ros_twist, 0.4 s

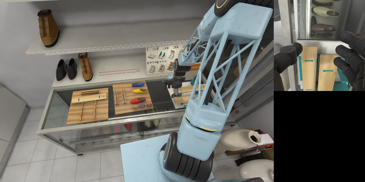R 539 -197 1076, 4 0 -100, 100 -3 4, 66, tips 0 -46 176, 30 44 178, 0 43 178, -30 44 178. Base. Head -12 53. Camera 13 188 1871, 58 -12 -80, -20 -98 0

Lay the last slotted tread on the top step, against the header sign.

twist: {linear: {x: 0.047, y: 0.231, z: -0.022}, angular: {x: 0.00, y: 0.00, z: 0.00}}
gripper: {position: 0.065}
thumb: {thumb_x: 0.000, thumb_y: 0.000, thumb_z: 0.000}
index: {index_x: 0.000, index_y: 0.000, index_z: 0.000}
middle: {middle_x: 0.000, middle_y: 0.000, middle_z: 0.000}
ring: {ring_x: 0.000, ring_y: 0.000, ring_z: 0.000}
cmd_vel: {linear: {x: 0.000, y: 0.000}, angular: {z: 0.000}}
head: {pan: 0.00, tilt: 0.00}
